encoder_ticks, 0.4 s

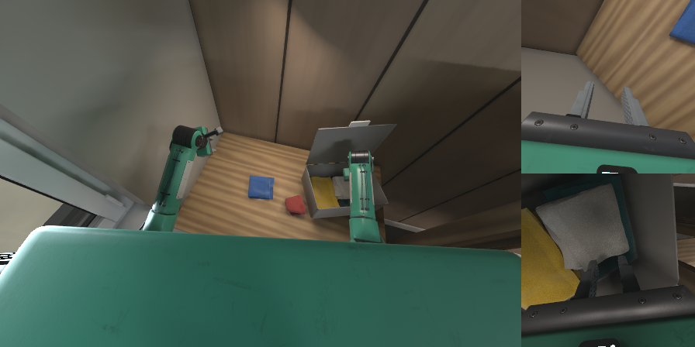R joints 16 10 7 78 -13 -95 -6, 561 -449 936, -4 -35 -94, -6 -93 35, 30. L joints 15 15 -10 107 15 -83 -63, 635 250 1106, 57 -8 -82, -80 -24 -54, 42. Torso joints 927. Base. Head 3 58. Camera 124 4 1703, 53 3 -85, 5 -100 0
2234,2159,2122,2940,1898,971,1977,30,2217,2217,1936,3269,2214,1100,1329,42,927,0,0,2048,2082,2707

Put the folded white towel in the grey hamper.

2237,2110,2091,2874,1758,953,2164,30,2217,2216,1936,3269,2214,1100,1329,42,927,0,0,2048,2080,2707
